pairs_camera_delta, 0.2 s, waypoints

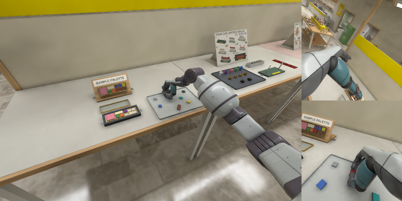R 102 -28 894, -32 80 50, -39 -59 70, 5, tips 24 38 134, 27 73 137, 9 54 93. L -281 -223 240, 15 -24 96, 99 10 -12, 119, tips 21 14 152, 30 -130 154, 6 -130 154. Head -23 40. Camera 565, 0 -76 -64

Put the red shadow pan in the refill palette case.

R: position x=+0 y=+0 z=+0 grip=-5 thumb thumb_x=+0 thumb_y=+4 thumb_z=-3 index index_x=+0 index_y=-4 index_z=-4 middle middle_x=+0 middle_y=+0 middle_z=-4 | L: position x=+0 y=+0 z=+0 thumb thumb_x=+0 thumb_y=+0 thumb_z=+0 index index_x=+0 index_y=+0 index_z=+0 middle middle_x=+0 middle_y=+0 middle_z=+0
